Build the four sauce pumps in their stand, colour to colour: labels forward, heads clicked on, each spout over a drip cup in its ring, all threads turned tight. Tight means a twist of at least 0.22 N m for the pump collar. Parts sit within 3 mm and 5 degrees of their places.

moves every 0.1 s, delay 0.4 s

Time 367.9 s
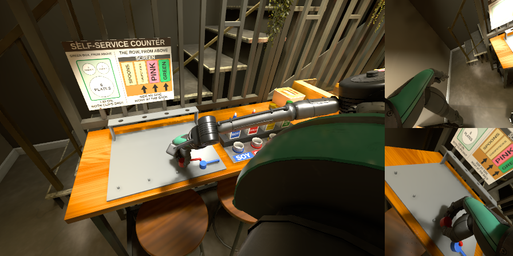C536 R489613356498600499442499582020t516528624i524563625m506563625r491540560l479539554e584536324 L373498219501600500571500430096t515512623i521394624m504394625r487393622l472396602e417502142 E455536

R537487518500519500500t501519494i499491497m499490496r500501499
R537486519500519500500t501520494i499490497r499501499l500501499
R536486521500518499500r499501499
R535486522500518499500r500502499
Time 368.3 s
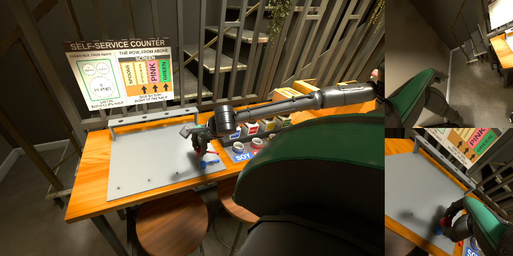C536 R505607363497600500467499594020t515527624i524563625m507563625r490540558l479540552e590525316 L373498219500600500571500430096t515512623i521394624m504394625r487393622l472396602e417502142 E455536

R535486523500519500500t502520494
R534486524500519500500
R533486526500519500500
R531486527500518500500
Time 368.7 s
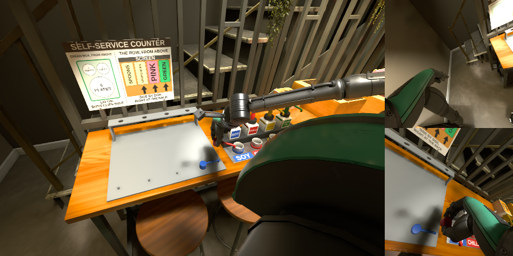C536 R521601372497600500494500600020t515528624i524562625m506563625r490541556l478542551e593519309 L373498219501600500571500430096t515512623i521394624m504394625r487393622l472396602e417502142 E455536

R531486528500518500500
R530486528501519500500
R529486529501519500500
R529487530501518500500
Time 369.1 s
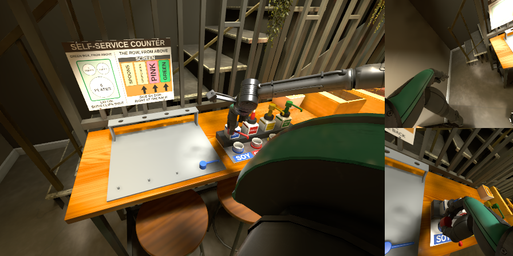C536 R535595382497600501522500597019t515528624i524562625m506563625r490543556l478542551e594516307 L373498219501600500571500430096t515512623i521394624m504394625r487393622l472396602e417502142 E455536

R529488530500518499500
R528489529500518499500
R525491527501516500500
R519496520501511500500
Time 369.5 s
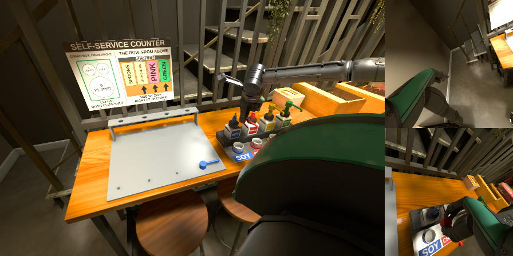C536 R548589394496600502548500588019t515528624i524562625m506563625r490543556l478542551e593518309 L373498219501600500571500430096t515512623i521394624m504394625r487393622l472396602e417502142 E455536

R513501513500506499500
R507501507
R502500502501501500500
hold
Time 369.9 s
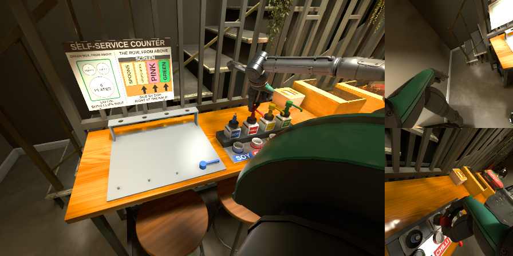C536 R560585407497600503569500572019t515528624i524562625m506563625r490543556l478542551e590523315 L373498219501600500571500430096t515512623i521394624m504394625r487393622l472396602e417502142 E455536

hold
R500503500498498499500
R500506501496497498500
R500506501497498498500
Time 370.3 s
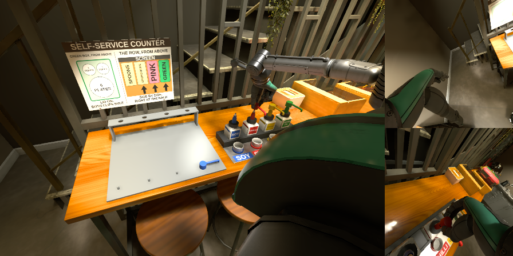C536 R564585411497600503573500568019t515528624i524562625m506563625r490543556l478542551e588526318 L373498219501600500571500430096t515512623i521394624m504394625r487393622l472396602e417502142 E455536

R499504501498499499500
R500504500499499499500
R500505500
R500506500
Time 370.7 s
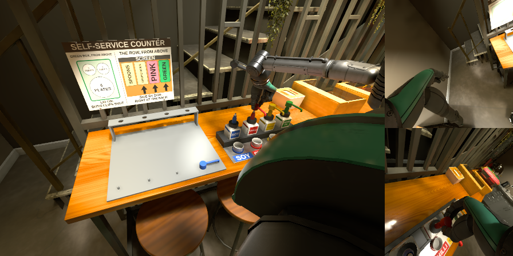C536 R564586411499600500572501570019t515528624i524562625m506563625r490543556l478542551e588526318 L373498219501600500571500430096t515512623i521394624m504394625r487393622l472396602e417502142 E455536

R500508500
R500509501
R500510501
hold
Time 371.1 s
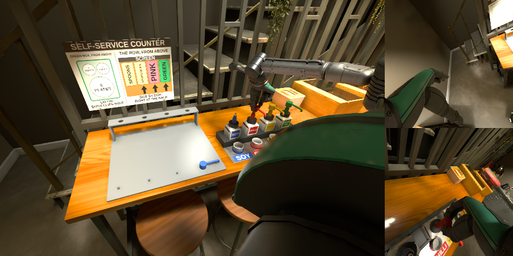C536 R564588411500600499571501571019t515528624i524562625m506563625r490543556l478542551e588527320 L373498219501600500571500430096t515512623i521394624m504394625r487393622l472396602e417502142 E455536

hold
R501509501t502524492i497488496m500489496
R501511501t503529489i497485494m500487494
R501512501m500486494
